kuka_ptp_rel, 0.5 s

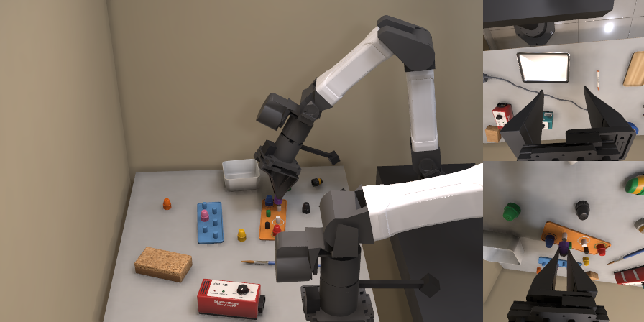R joints -9 9 127 17 79 -20, 408 -335 53, 47 12 -87, -24 97 0, 15. L joints 0 4 98 78 90 1, 306 302 190, 1 0 -100, -2 100 0, 75. Camera 469 1142 1044, 2 -85 -52, -100 0 -4

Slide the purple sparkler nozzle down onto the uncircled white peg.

R: PTP_REL {A1 -0.05, A2 0.29, A3 0.48, A4 -0.74, A5 -0.01, A6 -0.03}
R: GRIP(5.4)
